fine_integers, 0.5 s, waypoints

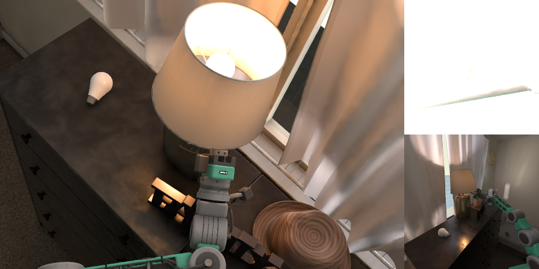R 433 -557 306, 89 -7 45, 46 8 -89, 14. Camera -160 -346 1271, 48 -15 -87, -2 -99 16
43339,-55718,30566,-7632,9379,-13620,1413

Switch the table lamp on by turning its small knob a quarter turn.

43418,-55696,30623,-4334,10367,-8722,693
